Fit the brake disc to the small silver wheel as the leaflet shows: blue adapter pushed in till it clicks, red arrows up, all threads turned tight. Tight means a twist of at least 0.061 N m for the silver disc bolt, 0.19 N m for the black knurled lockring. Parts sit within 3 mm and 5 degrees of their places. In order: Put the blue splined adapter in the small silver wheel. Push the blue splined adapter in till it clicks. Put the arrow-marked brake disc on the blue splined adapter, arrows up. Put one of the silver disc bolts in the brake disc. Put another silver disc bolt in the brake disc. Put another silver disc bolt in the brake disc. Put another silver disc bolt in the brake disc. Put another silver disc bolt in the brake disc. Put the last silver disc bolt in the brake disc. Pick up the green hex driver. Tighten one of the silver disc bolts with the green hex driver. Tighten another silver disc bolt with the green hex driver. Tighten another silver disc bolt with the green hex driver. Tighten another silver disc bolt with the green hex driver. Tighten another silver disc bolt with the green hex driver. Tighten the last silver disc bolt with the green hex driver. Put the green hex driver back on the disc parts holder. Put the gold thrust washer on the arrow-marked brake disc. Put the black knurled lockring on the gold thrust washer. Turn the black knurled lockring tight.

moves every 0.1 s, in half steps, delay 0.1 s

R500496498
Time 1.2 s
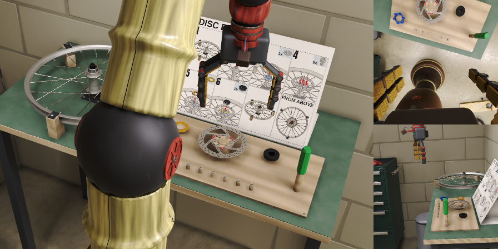C540 R532664467500600499600500491132e497546380

B502502500
B506507500
B512514500
B518521500
B524528500
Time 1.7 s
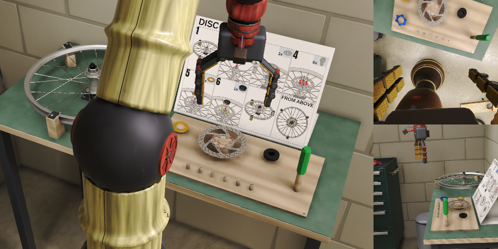C540 R529664470500600500600500491132e495546383

R494498499 B529535500
B534540500
B538544500
B541548500
B543551500
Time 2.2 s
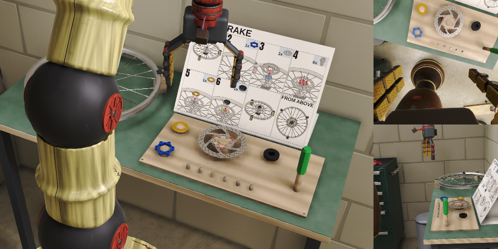C540 R511664488500600500600500491132e479546400

B544553500
B545553500
B544552500
B543550500
B541548500
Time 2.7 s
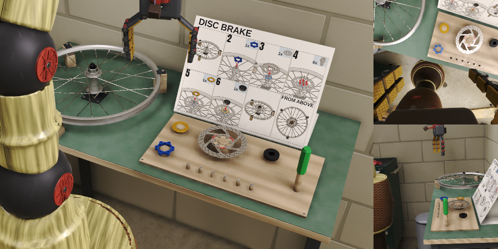C540 R487664513500600499600500491132e455546424

B537544500
B533539500
B528533500
B523527500
B517520500
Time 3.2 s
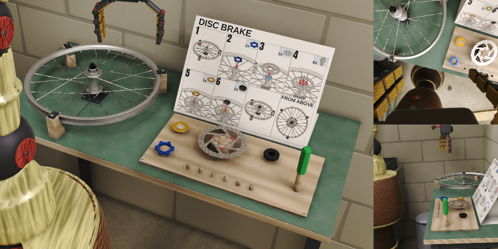C540 R467664533500600499600500491132e433545446

B511513500
hold
hold
hold
hold
